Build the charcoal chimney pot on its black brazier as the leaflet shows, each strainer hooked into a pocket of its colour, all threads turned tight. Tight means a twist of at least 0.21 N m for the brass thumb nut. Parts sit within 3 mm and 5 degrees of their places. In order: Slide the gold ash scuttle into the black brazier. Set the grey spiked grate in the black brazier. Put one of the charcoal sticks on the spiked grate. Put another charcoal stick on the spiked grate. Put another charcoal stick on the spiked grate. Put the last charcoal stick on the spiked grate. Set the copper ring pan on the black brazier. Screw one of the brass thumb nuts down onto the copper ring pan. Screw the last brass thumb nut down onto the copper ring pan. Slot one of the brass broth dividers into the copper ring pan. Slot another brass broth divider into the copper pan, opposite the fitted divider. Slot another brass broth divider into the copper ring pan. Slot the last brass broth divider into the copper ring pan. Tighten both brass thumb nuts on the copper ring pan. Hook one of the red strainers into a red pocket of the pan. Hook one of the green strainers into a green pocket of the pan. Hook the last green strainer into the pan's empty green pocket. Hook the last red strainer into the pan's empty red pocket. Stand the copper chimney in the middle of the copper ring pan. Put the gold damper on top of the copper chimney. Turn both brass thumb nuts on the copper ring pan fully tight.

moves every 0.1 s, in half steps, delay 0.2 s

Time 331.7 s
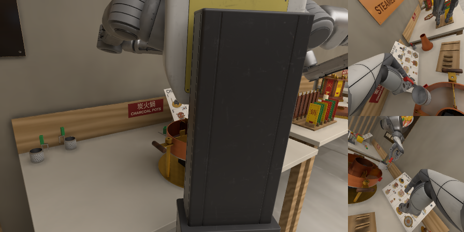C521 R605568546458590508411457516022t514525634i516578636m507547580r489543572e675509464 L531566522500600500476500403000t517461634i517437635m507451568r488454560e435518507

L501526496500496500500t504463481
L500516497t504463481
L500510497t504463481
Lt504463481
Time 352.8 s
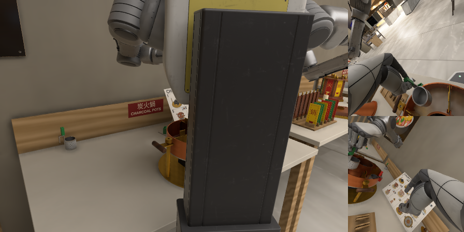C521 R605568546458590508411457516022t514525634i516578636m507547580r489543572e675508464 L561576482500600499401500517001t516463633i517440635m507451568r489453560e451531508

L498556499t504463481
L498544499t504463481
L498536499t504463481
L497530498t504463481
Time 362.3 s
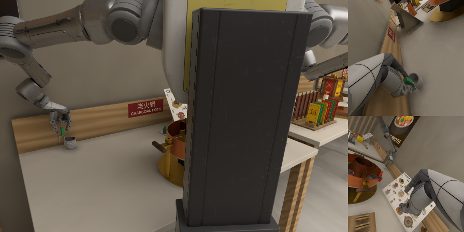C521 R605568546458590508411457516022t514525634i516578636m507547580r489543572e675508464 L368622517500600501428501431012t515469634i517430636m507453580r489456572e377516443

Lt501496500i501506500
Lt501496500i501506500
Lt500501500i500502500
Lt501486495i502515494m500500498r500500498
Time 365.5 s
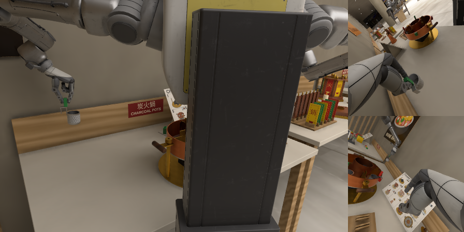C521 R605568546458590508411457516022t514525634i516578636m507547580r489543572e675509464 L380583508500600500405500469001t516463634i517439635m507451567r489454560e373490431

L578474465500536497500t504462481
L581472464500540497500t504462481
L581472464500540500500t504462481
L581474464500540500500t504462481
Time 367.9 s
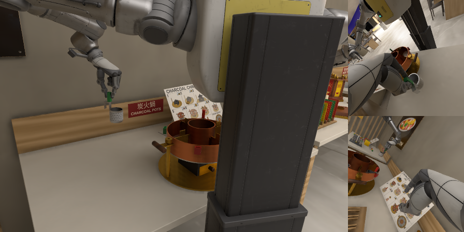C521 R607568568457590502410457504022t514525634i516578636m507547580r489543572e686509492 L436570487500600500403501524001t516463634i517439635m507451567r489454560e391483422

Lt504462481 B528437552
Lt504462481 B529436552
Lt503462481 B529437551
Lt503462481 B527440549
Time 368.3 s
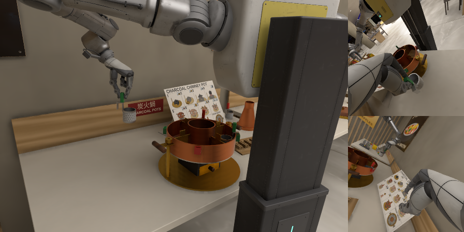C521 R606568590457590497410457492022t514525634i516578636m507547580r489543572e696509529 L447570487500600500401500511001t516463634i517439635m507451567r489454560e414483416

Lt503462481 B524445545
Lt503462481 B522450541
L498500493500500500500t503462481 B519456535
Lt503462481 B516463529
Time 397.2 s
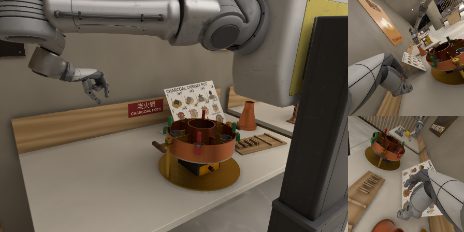C521 R603584587500600499407499462071t511507634i525594636m507594635r489544571e675499542 L430569474527591532441542431010t515468635i517431635m507453580r489456571e429500369

R539538561503518500500
R521546534501512498500
R509540512
R500524500
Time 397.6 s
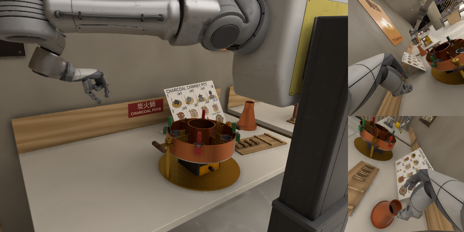C521 R615588608499600499403499478071t511507634i525594636m507594635r489544571e671506545 L430569474527591532441542431010t515468635i517431635m507453580r489456571e429500369

R498510496
R498504496
hold
hold
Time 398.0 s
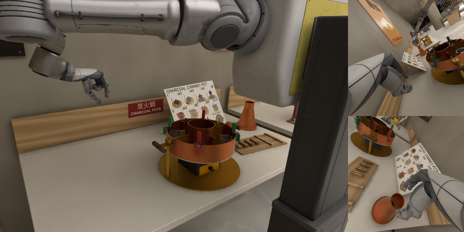C521 R617594610500600499402500480071t511507634i525594636m507594635r489544571e669510545 L430569474527591532441542431010t515468635i517431635m507453580r489456571e429500369

hold
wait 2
R498498496
hold
R498496496
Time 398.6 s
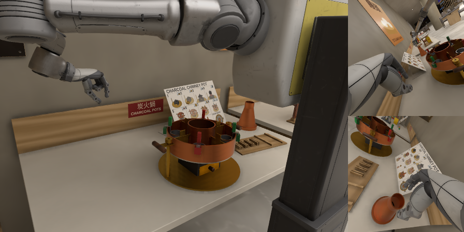C521 R616594609500600500402500480071t511507634i525594636m507594635r489544571e669511546 L430569474527591532441542431010t515468635i517431635m507453580r489456571e429500369

hold
hold
R498522499
R497544500503500500500
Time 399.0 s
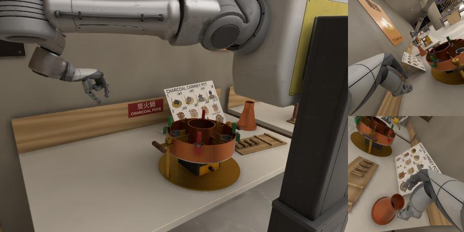C521 R616594609500600500402500480071t511507634i525594636m507594635r489544571e669510545 L430569474527591532441542431010t515468635i517431635m507453580r489456571e429500369

R499554502
R500548500
R500542497
R500534497
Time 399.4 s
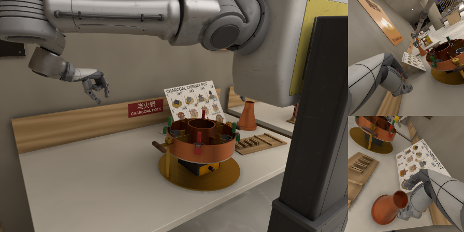C521 R615603610500600501402500480071t511507634i525594636m507594635r489544571e667516546 L430569474527591532441542431010t515468635i517431635m507453580r489456571e429500369

R500520497
hold
R501498498
hold
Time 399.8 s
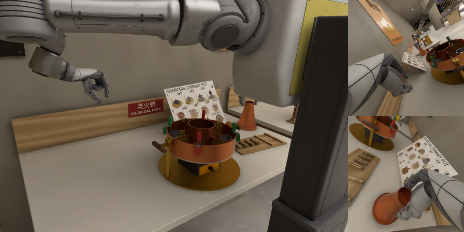C521 R615610610500600501402500480071t511507634i525594636m507594635r489544571e664521546 L430569474527591532441542431010t515468635i517431635m507453580r489456571e429500369

Ri500499500m500498500
Rt501504500i500496500m500495500
hold
Ri500496500m500495500
Rt501503500i500496500m500495500
Rt501504500i500496500m500495500
Ri500495500m500495500
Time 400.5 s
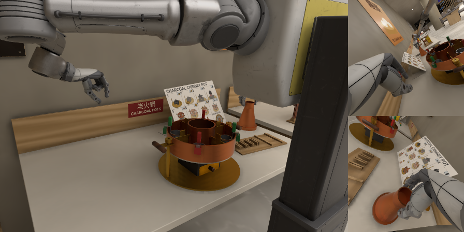C521 R615610610500600501402500480064t512510634i525591636m507590635r489544571e664521546 L430569474527591532441542431010t515468635i517431635m507453580r489456571e429500369

Rt501504500i500495500m500495500
Rt501504500i500495500m500495500
Rt501504500i500495500m500495500
Rt501504500i500499500m500500499
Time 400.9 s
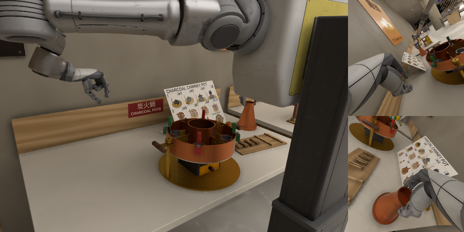C521 R615610610500600501402500480053t513515634i525585636m507583635r489544571e664521546 L430569474527591532441542431010t515468635i517431635m507453580r489456571e429500369

Rt500508499i500496499m500496499
Rt502524496i499489498m500489497r500500497
Rt503537489i498481495m499481494
Rt504540487i498479495m499480493r500500497
Rt504541487i498477495m499479493r500500497
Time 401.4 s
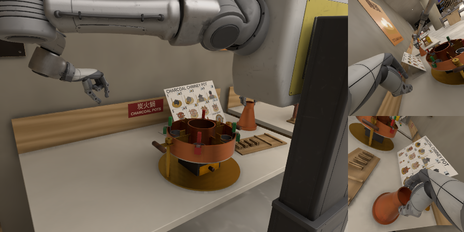C521 R615610610500600501402500480048t513518634i526583635m507581635r489544571e664521546 L430569474527591532441542431010t515468635i517431635m507453580r489456571e429500369

R501492496t504540487m500479493r500500497
R499474494t504540487r500500497
R498450493500496500500t504541486r500501497
R495420491500490500500t504541486r500501497e509444505
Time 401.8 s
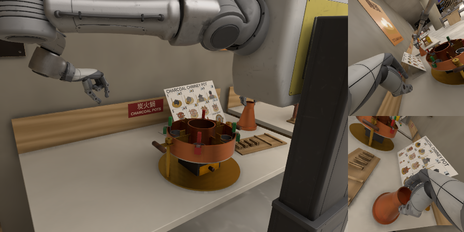C521 R615609610500600501402500480046t513519634i526582635m506580635r489544566e664521546 L430569474527591532441542431010t515468635i517431635m507453580r489456571e429500369

R491400483500486500500t504541486r500501497
R482390474500486500500t504541486r500501497
R475392463499484502500t504541487
R467398454499484502500t504541487r500501498
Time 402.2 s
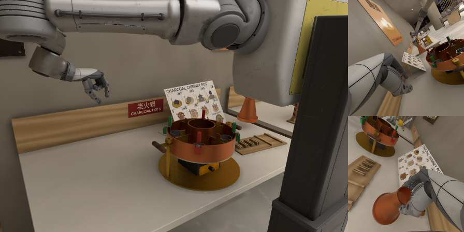C521 R614596608500600501404501474046t513519634i526582636m507580635r489545563e668510546 L430568474527591532441542431010t515468635i517431635m507453580r489456571e429500369

R463404446497484500500t504541486
R458410440497484500500t504541486
R455416434499482502500t504541486
R450424428499482502500t504541486
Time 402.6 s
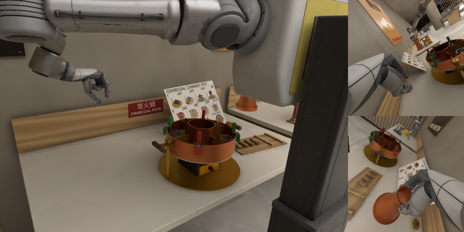C521 R607573598500600501408501462046t513519634i526582636m507580635r489546560e673496544 L430569474527591532441542431010t515468635i517431635m507453580r489456571e429500369

R446432423497484500500t504541486
R441442419497484500500t504541486
R441450416499484502500t504541486
R438456414499482502500t504541486
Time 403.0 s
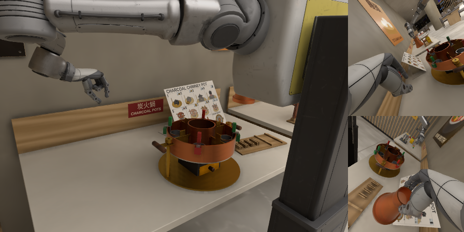C521 R596558583500600501413501451046t513519634i526582636m507580635r489546560e676488541 L430569474527591532441542431010t515468635i517431635m507453580r489456571e429500369

R438462411497482500500t504541486
R436472410497484500500t504541486
R434480408499484502500t504541486e471500521
R434484408499482502500t504541486e462500526
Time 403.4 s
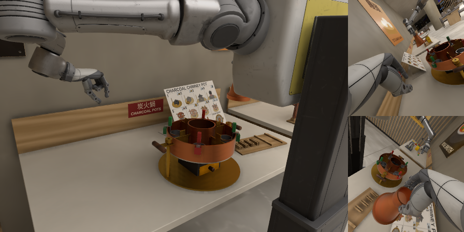C521 R583550565500600501420501440046t513519634i526582636m507580635r489546560e675485541 L430569474527591532441542431010t515468635i517431635m507453580r489456571e429500369

R436488407499482502500t504541486
R436492407499484502500t504541486
R436494407499484502500t504541486
R436496410499484502500t504541486
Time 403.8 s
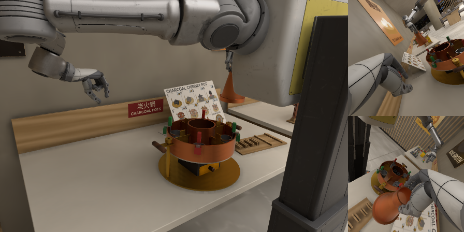C521 R571548549500600501427501432046t513519634i526582636m507580635r489546560e668484546 L430569474527591532441542431010t515468635i517431635m507453580r489456571e429500369

R437496408497484500500t504541486
R437496408499484502500t504541486
R437496408500484500500t504541486
R436496407500484500500t504541486
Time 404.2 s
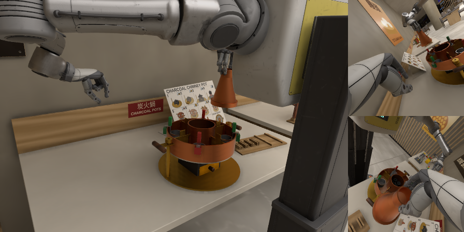C521 R558548529500600501435501424046t513519634i526582636m507580635r489546560e655487553 L430569474527591532441542431010t515468635i517431635m507453580r489456571e429500369

R437496408499484502500t504541486e395506527
R439496409499484502500t504541486e388502520
R439496409499484502500t503541486i497477494e385504514
R439500412499484502500t503541486e383510507
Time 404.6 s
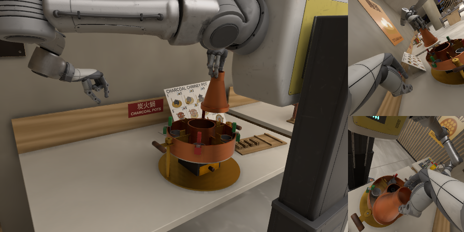C521 R542548508501600501446501416046t513519634i526582636m507580635r489546560e635489560 L430569474527591532441542431010t515468635i517431635m507453580r489456571e429500369

R444506419499484502500t503541486e390510501
R463522443499488502500t503541486
R482534468499494502500t503541486
R496530489t503541486
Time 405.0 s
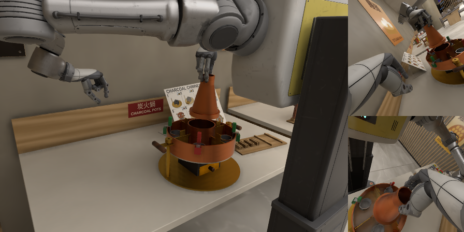C521 R529550490501600501456501410046t513519634i526582636m507580635r489546560e609489561 L430569474527591532441542431010t515468635i517431635m507453580r489456571e429500369

R504520498t503541486
R504508501t503541486
R503502500t503541486
Rt503541486m500480493
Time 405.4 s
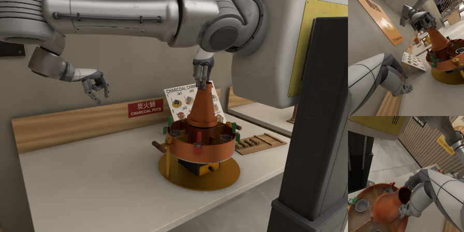C521 R528556488500600500458500409046t513519634i526582636m507580635r489546560e604494561 L430569474527591532441542431010t515468635i517431635m507453580r489456571e429500369

Rt503541486
Rt503541486
Rt503541486
Rt503541486
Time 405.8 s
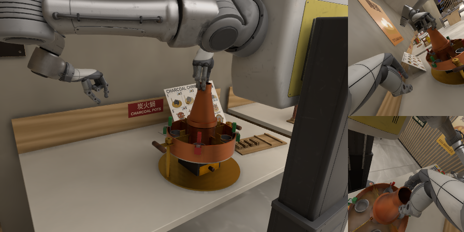C521 R527557488500600500457500409046t513519634i526582635m507580635r489546560e604494561 L430569474528591532441542431010t515468635i517431635m507453580r489456571e429500369

Rt503541486
R506498499t503541486
Rt503541486
R506496499t503541486
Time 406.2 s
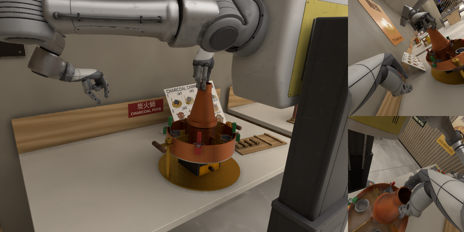C521 R528557488500600500457500409046t513519634i526582635m508580635r489546560e604494561 L430569474527591532441542431010t515468635i517431635m507453580r489456571e429500369

Rt504541486
Rt504541486
Rt504541486
R503498500t504541486
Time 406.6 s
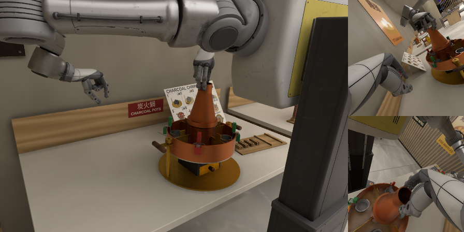C521 R528557488500600500457500409046t513519634i526582635m508580635r489546560e604494561 L430569474527591532441542431010t515468635i517431635m507453580r489456571e429500369

R500500500t504541486
R498502499t504541486
R501506498t504541486
R504508498t504541486
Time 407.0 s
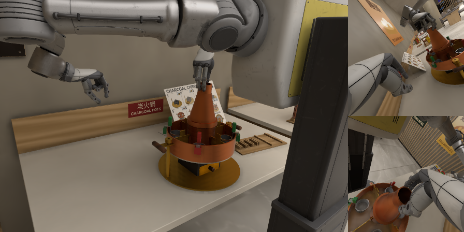C521 R528557488500600500457500409046t513519634i526582635m508580635r489546560e604495561 L430569474527591532441542431010t515468635i517431635m507453580r489456571e429500369

R504508498t504541486
R504508498t504541486
R503508500t504541486
R503508500t504541486
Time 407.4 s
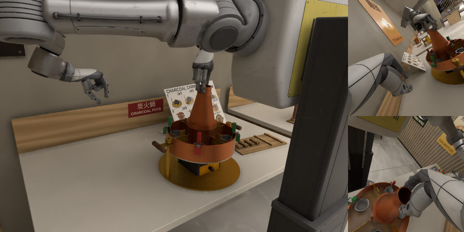C521 R527560488500600500457500409046t513519634i526582635m508580635r489546560e603496561 L430569474527591532441542431010t515468635i517431635m507453580r489456571e429500369

R503506500t504541486
R504504498t504541486
Rt504541486
Rt504541486
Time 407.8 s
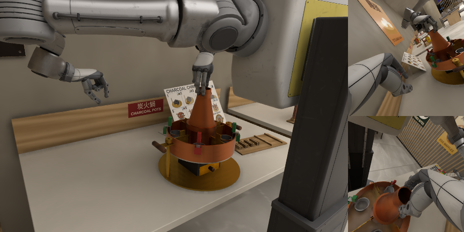C521 R527562488500600500457500409046t513519634i526582635m508580635r489546560e603497561 L430569474527591532441542431010t515468635i517431635m507453580r489456571e429500369

Rt504541486
Rt504541486
R504502501t503537489i497479495m499482494
Rt501517497i499491499m500492498
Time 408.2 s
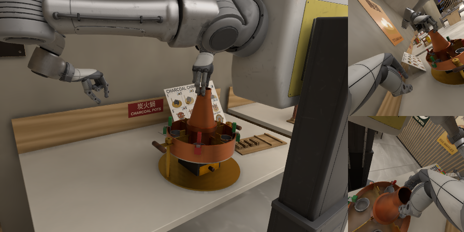C521 R527562488500600500457500409046t513519634i526582635m508580635r489546560e603497561 L430569474527591532441542431010t515468635i517431635m507453580r489456571e429500369

Rt500499500i500501500m500500501
Rm500501500
Ri500501500
R503500500t500501500i500501500m500501499
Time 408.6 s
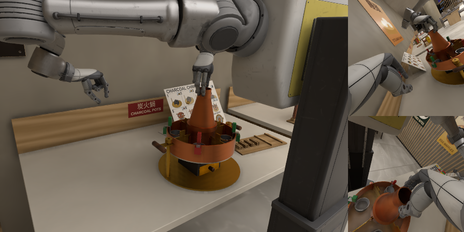C521 R527562488500600500457500409049t513517634i526583636m507581636r489546560e603498561 L430569474527591532441542431010t515468635i517431635m507453580r489456571e429500369

Rt500499500i500502500m500501500
Rt499495500i500505500m500505500r500499502
Rt499492499i499508500m500509500r500499505
Rt499494500r500497507
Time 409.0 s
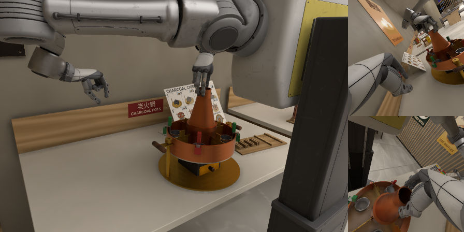C521 R527562488500600500457500410052t513516634i526585636m507583635r489546560e603498561 L430569474527591532441542431010t515468635i517431635m507453580r489456571e429500369

Rt500498500i499503500m500504500r500498507
Rt500501500i500499500r500499506
Rr500500504
Rm499499500
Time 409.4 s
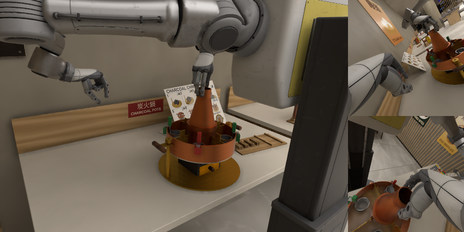C521 R527562488500600500457500409066t512510634i525592636m507591635r489543568e603498561 L430569474527591532441542431010t515468635i517431635m507453580r489456571e429500369

Rt500501500r500500501
R503486500r500500501
R503470500
R504464498
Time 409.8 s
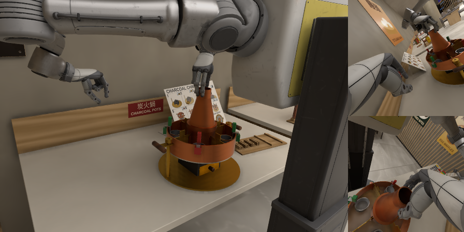C521 R527562488500600500457500409063t512511634i526590636m507590635r489543571e603498561 L430569474527591532441542431010t515468635i517431635m507453580r489456571e429500369

R504466498
R503474500
R503484500
R503492500
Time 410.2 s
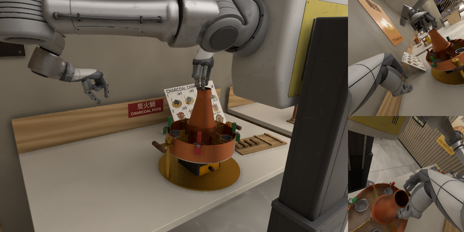C521 R527556488500600500457500410063t512511634i526590636m506590635r489543571e604494561 L430569474528591532441542431010t515468635i517431635m507453580r489456571e429500369

R503494500
hold
R504498498
hold
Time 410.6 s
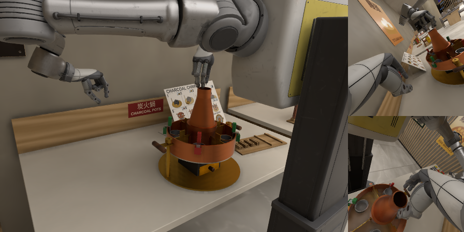C521 R527554488500600500457500410063t512511634i526590636m506590635r489543571e604493561 L430569474527591532441542431010t515468635i517431635m507453580r489456571e429500369

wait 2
Rt500499500i499502500m500498499
Rt499494501i497508501m499484493
Rt498486501i494516500m499468476
Rt497482500i494515500m500463458
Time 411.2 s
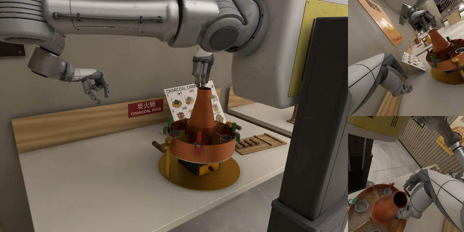C521 R527554488500600500457500410063t512511634i525591636m506589635r489543571e604492561 L430569474527591532441542431010t515468635i517431635m507453580r489456571e429500369

Rt498485499i494513498m501474458
Ri496507498
hold
Rm500499493
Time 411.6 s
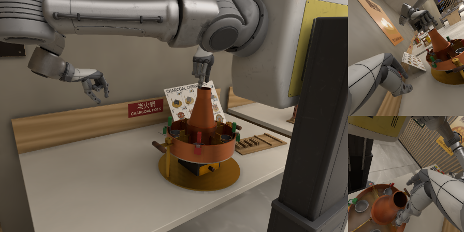C521 R527554488500600500457500409071t509492634i518610635m506549590r489543571e604492561 L430569474527591532441542431010t515468635i517431635m507453580r489456571e429500369

R503498500t500502500i499499500
R506490512501504498500t501506501i500496501
R511480529501510498500t502509501i500493501
R517482554500518500500t502511500i500493499
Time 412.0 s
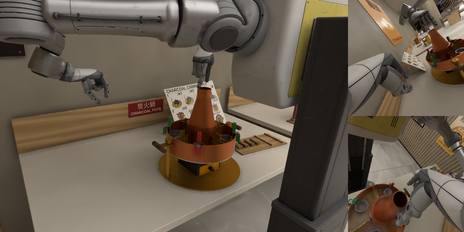C521 R527554488500600500457500410070t509492633i516608635m506547581r489543571e604492561 L430569474527591532441542431010t515468635i517431635m507453580r489456571e429500369

R523494578499524502500t502511500i500495499
R526508594500528500500t502510500
R526518596500530500500t502510500i500496499
R524526592500530500500t502510500i500493499
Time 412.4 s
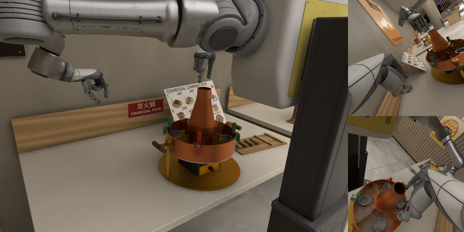C521 R530551501500600500445500417052t511505634i516598636m506547580r489543571e615490561 L430569474528591532441542431010t515468635i517431635m507453580r489456571e429500369

R522536588502530501500t502511500i500490500
R520550582503530500500t502510500i500490500
R521562574501530498500t502509500i500489500
R518570562500530500500t501507500i500489500
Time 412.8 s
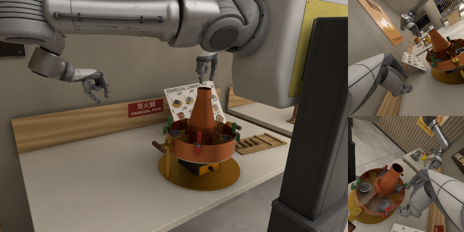C521 R534557519500600500430500429038t513515634i516591635m506547580r489543571e631493560 L430569474527591532441542431010t515468635i517431635m507453580r489456571e429500369

R514576547502528501500t499501500i500495500
R509566527502522501500t499495500i499500500
R506550512502516501500t500497500i500498500
R503528502t501503500i500496500
